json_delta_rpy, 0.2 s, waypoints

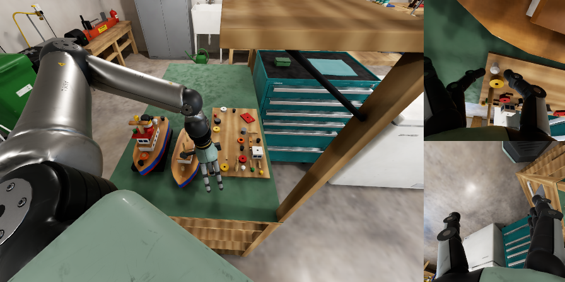R 379 -396 1134, 0 1 -100, 0 100 1, 126, tips 0 -75 145, 23 74 147, 0 74 147, -23 74 147. L 432 240 891, 9 -19 -98, 78 62 -4, 33, tips 0 27 145, 23 -103 129, 0 -24 146, -23 -103 129. Base. Head 33 48. Camera 120 42 1466, 56 36 -75, 54 -84 0

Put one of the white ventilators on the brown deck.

{"right": {"position": {"x": -0.3, "y": 0.2, "z": 0.2}}, "left": {"position": {"x": -0.3, "y": -0.1, "z": -5.4}, "rotation": {"roll": 0.0, "pitch": -0.1, "yaw": 0.0}, "thumb": {"thumb_x": 0.0, "thumb_y": -0.3, "thumb_z": 0.0}, "index": {"index_x": 0.0, "index_y": 0.2, "index_z": -0.3}, "middle": {"middle_x": 0.0, "middle_y": -0.1, "middle_z": 0.3}, "ring": {"ring_x": 0.0, "ring_y": -0.5, "ring_z": -0.5}}}
